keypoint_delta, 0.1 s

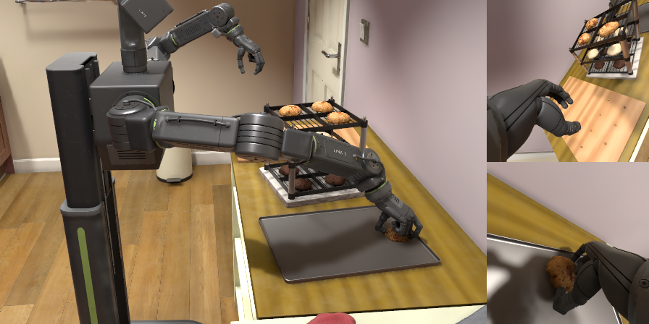R 365 685 1126, 0 100 0, 91 0 -41, 33, tips 13 8 92, 13 71 93, 5 37 60, -8 34 53, -18 33 48. L 15 424 1755, 0 100 0, -95 0 31, 33, tips 12 -17 105, 20 -62 105, 5 -62 105, -8 -34 55, -18 -33 50. Camera 1551, 0 39 92, 100 1 0

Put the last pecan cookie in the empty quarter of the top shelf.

R498489501514500494487500507t500506500i501496500m500500497r500500498l500500498 L500500500505500498497500501t500499500m500500500r500500500l500500500
